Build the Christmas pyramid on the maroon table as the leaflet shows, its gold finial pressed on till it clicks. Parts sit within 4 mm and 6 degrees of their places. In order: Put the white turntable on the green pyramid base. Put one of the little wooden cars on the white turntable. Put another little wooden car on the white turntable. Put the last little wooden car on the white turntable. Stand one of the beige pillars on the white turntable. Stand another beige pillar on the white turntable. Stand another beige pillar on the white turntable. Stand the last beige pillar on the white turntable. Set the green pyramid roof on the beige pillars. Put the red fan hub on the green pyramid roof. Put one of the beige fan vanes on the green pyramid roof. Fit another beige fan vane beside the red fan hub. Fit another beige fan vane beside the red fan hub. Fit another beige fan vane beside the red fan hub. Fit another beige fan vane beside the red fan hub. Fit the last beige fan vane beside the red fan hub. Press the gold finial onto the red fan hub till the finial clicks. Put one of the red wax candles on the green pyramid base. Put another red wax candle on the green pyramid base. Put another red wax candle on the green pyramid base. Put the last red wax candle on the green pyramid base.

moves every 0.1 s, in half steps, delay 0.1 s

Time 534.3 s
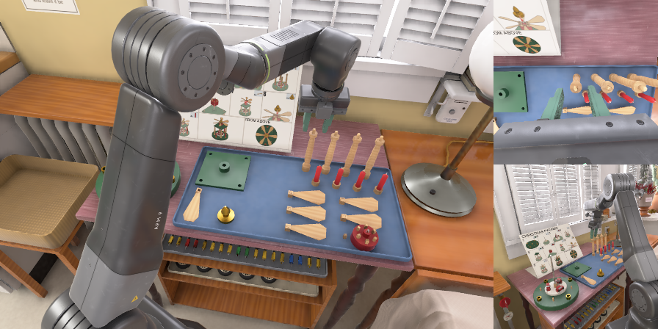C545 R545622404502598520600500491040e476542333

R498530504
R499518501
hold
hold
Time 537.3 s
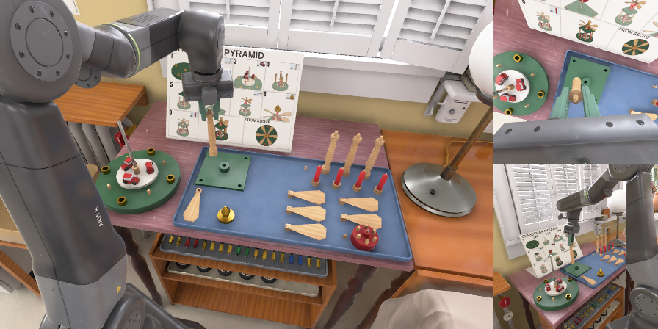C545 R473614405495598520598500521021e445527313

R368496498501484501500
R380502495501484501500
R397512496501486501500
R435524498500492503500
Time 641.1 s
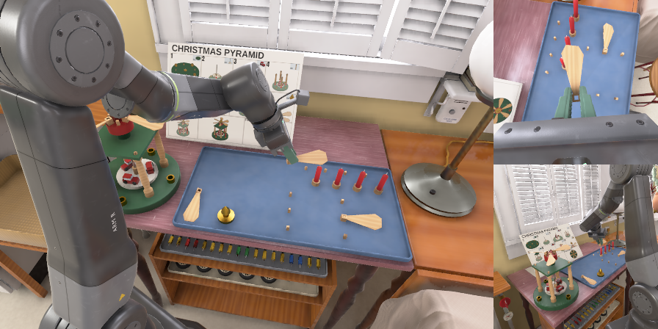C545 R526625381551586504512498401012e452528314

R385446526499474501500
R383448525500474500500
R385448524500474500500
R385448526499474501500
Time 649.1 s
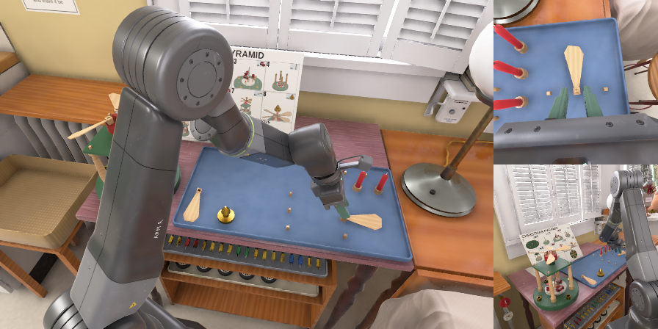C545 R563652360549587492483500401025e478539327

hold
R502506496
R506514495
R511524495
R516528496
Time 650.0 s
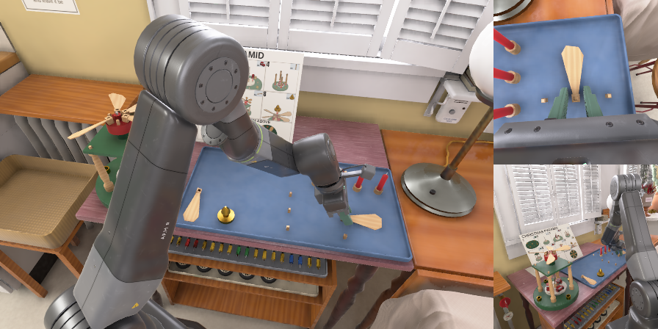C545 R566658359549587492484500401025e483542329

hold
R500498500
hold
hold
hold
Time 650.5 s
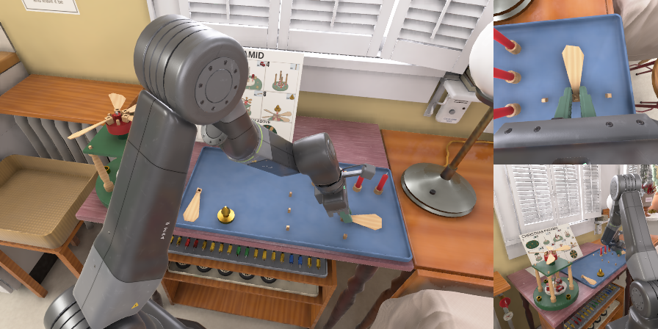C545 R566658359549587492484500401013e483542329

R499498499500500500497
R499498499500500500497
R499498499500500500497
R499498499500500500497
R499498499500500500505
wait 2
R499494499
R499488499
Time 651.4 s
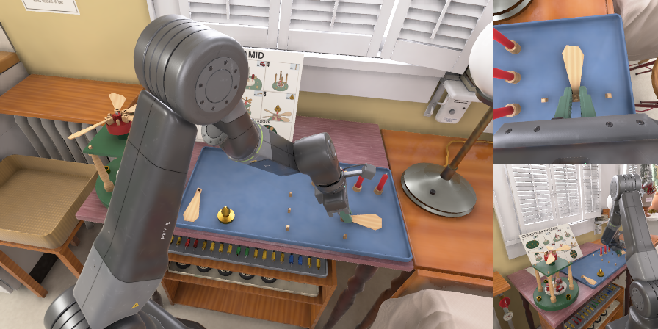C545 R566658359549587492484500401012e483542329

R499482499
R499482499
R499480499
R499480499
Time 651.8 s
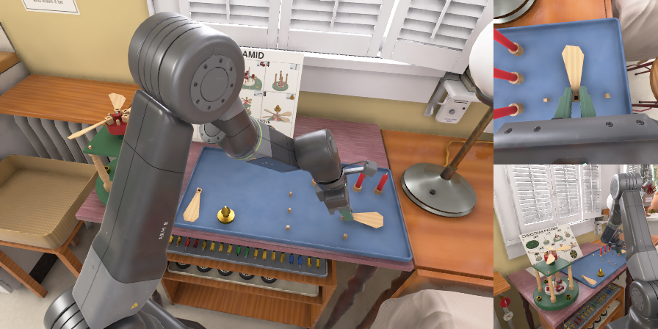C545 R566655359549587492484500401012e481541328

hold
R499496501
hold
hold
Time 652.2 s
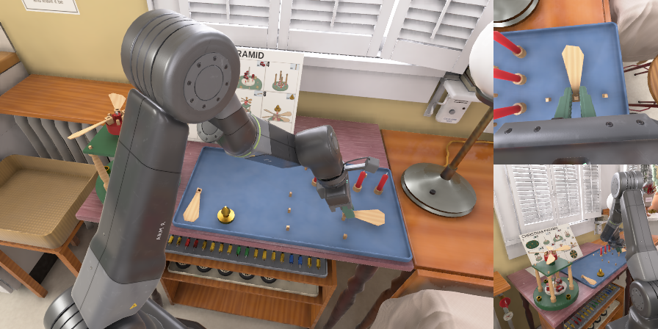C545 R566652359549587492484500401012e480540327

R486476502501492499500
R470452509500482500500
R437436521500462503500
R410436533500444506500
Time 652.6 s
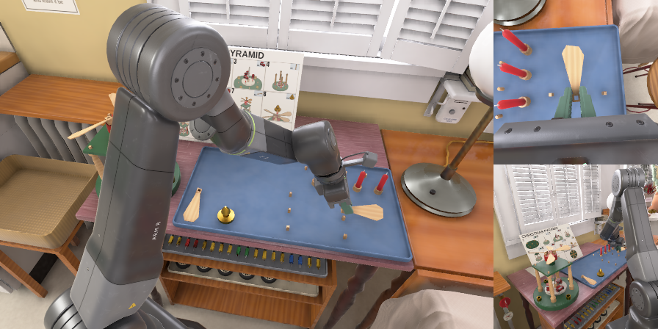C545 R563648360549587495490500401012e476537324

R391436539501432504500
R383440539500428506500
R380442539501428504500
R379444540501426504500
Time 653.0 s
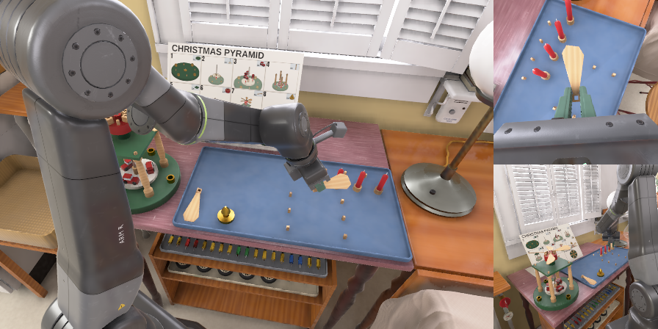C545 R541634368544588517536500407012e458528311

R377444539501426504500
R376444537501426504500
R374444536503424503500
R372444536503424503500
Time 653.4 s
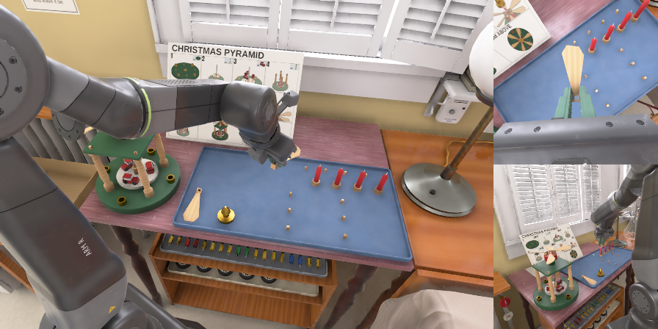C545 R515622376527589537579502439012e444524296

R372444533503424503500
R370444532504424504500
R372444530504422504500
R370444529504422504500
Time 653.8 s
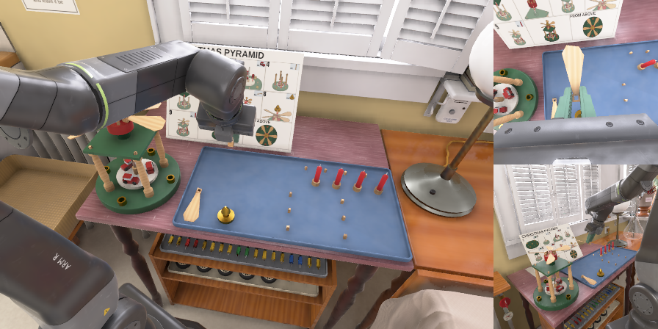C545 R491612382505588547599503483012e438524284

R371446526504422504500
R371448526504422504500
R369454525504422504500
R368464523504422504500
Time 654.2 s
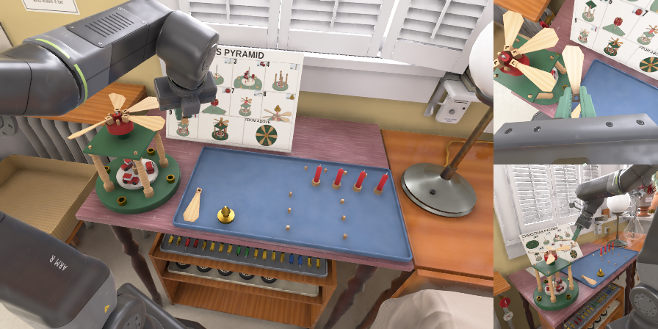C545 R460599389474586543589504546012e437524282

R366474519504420504500
R369484516503422506500
R378496513501428504500
R395510511500438503500
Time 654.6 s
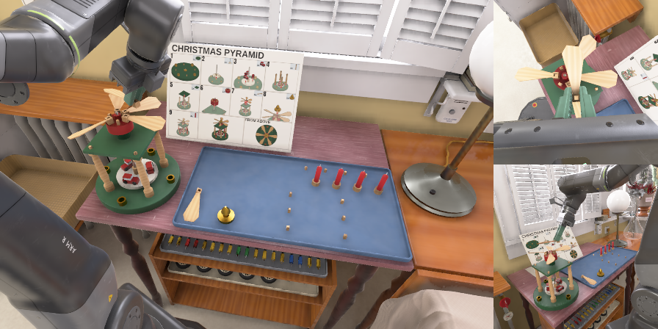C545 R432593393452584523549504587012e439524290

R432524507500458503500
R469534502500480503500
R493524498
hold
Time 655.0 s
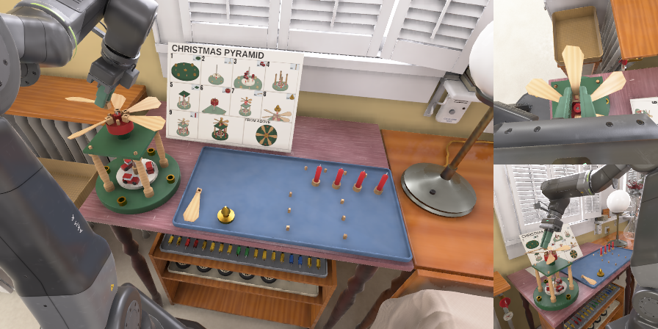C545 R416597394446584507519504598012e438525300

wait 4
R501500499
hold
hold
hold
R500502500
R500506500500500497500
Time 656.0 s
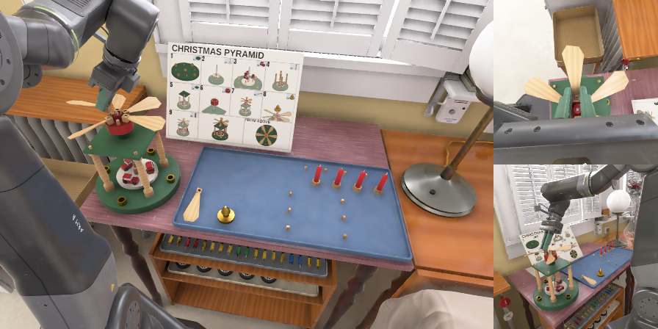C545 R417599394445584507519504598012e438525301

R500510500499500496500
R499510499500500497500
R499510499
R500510497
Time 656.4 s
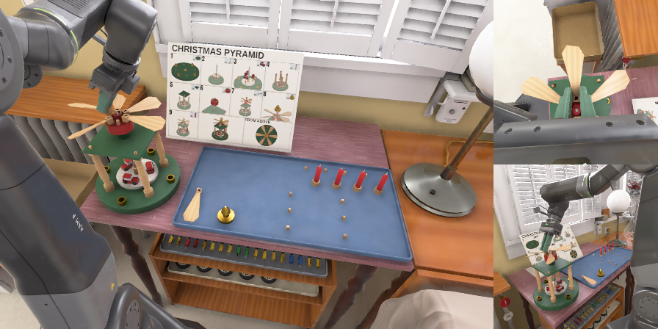C545 R416601395447585506519504598012e438525301

R501510499
R501510499
R501508499
R500504497
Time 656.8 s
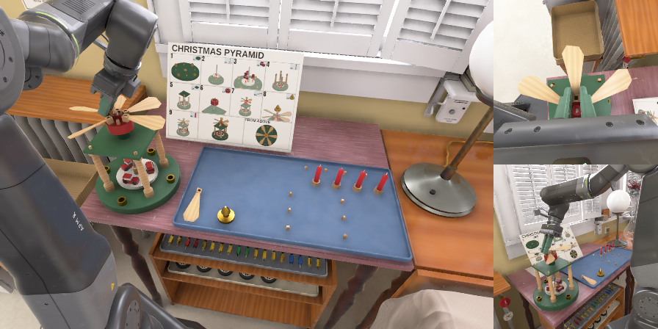C545 R416603395447585507519504598012e438525302

hold
hold
R501500499
R501500499500500500510
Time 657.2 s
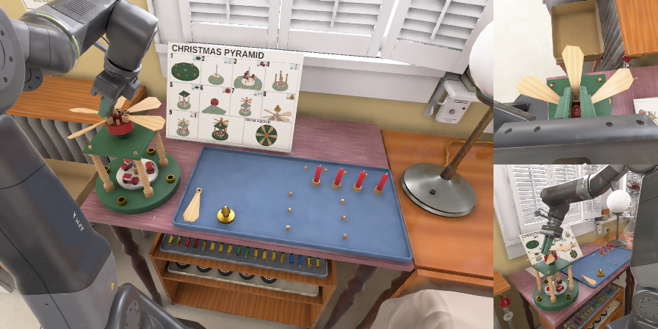C545 R416604394447585507519504598012e438525302

R501500499500500500505
hold
hold
hold
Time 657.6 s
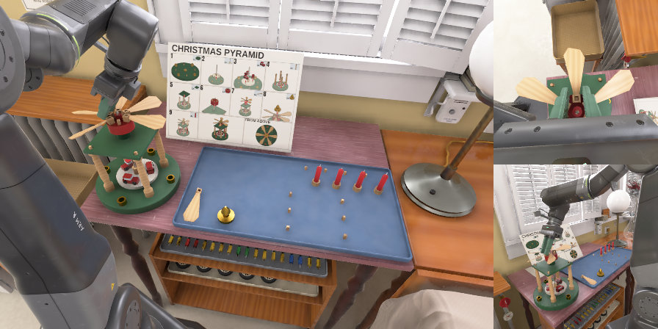C545 R416604394447585506519504598022e438525302

hold
R501496499
R511480497
R529466492499504501500
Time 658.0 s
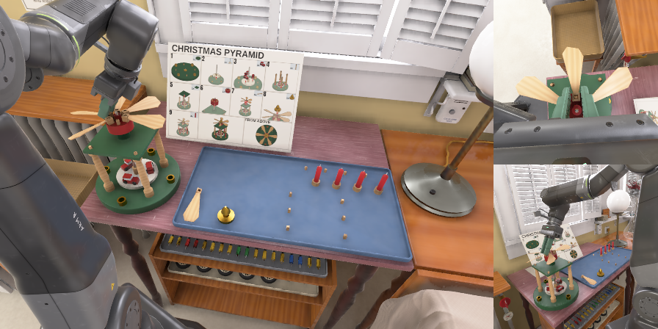C545 R416604394447585506519504598017e438525302

R554462479494518500500
R580466466486534500500
R599478453482546501500
R608494448479554501503
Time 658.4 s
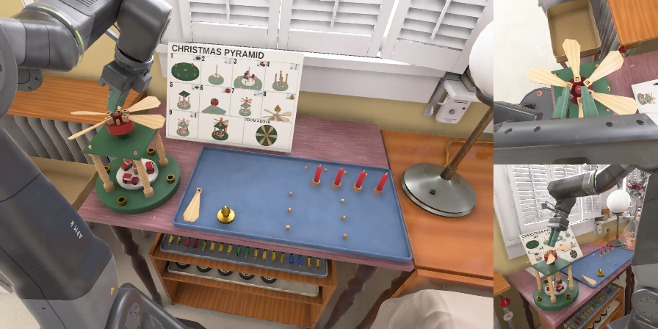C545 R425597392448585509528507596017e439524296

R609512449477558499500
R603532455476560501500
R587564467474560502500
R571590479474558502500
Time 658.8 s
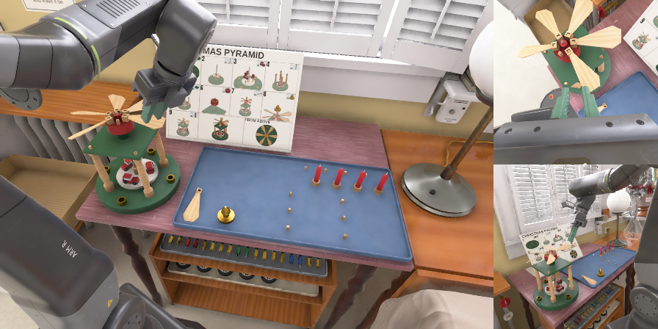C545 R450598380452586516567523571020e439524289

R558606489474556502500
R548612493474554502500
R540616495476550504500
R535616497477548502500
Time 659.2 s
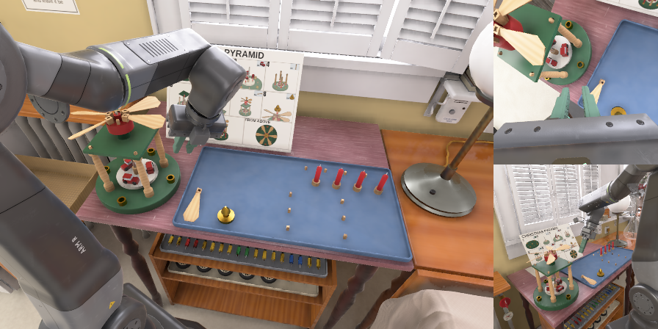C545 R463620377458589519588535532020e443524297

R531614498479546501500
R523606498482540501500
R507582502490526501500
R493554504
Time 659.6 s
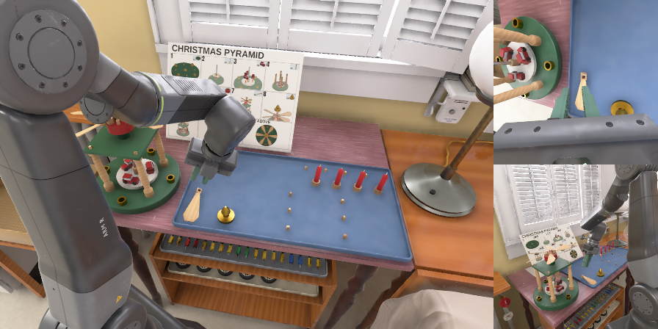C545 R470642377461590518592540498020e451527312

R491526503499502499500
R497508500
hold
hold
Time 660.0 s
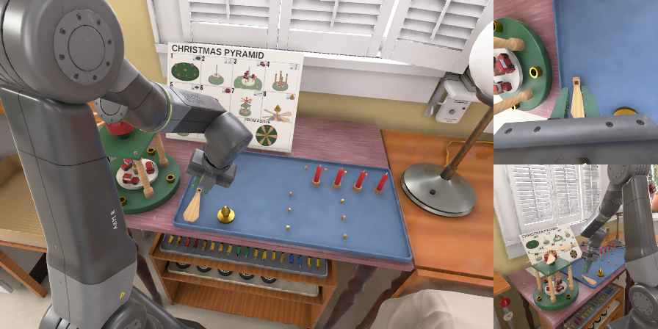C545 R469652377463591518591540489020e453529317

R497506500500500497500
R496514501497502494500
R490526504
R489532505
R493522504
